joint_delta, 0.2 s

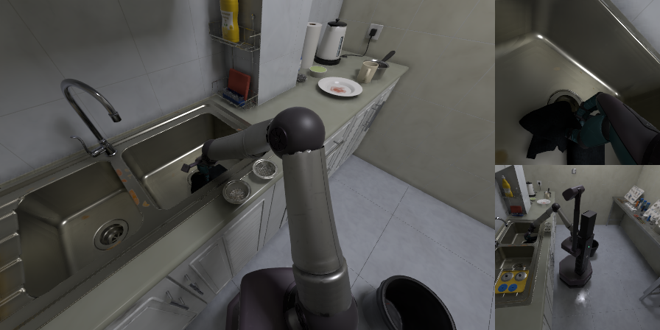R joints -19 43 23 90 -33 21 20, 528 360 689, -7 -6 -100, 76 65 -9, 3, tips 23 30 126, 21 50 120, 6 46 115, -10 40 66, -22 39 60. Torso joints 451. Base. Head 2 48. Camera 20 157 1335, 67 2 -74, 4 -100 0

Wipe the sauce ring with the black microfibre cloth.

R523567529391509552441497t497517496i499492496m499498499r499500500l501500500 B500500500
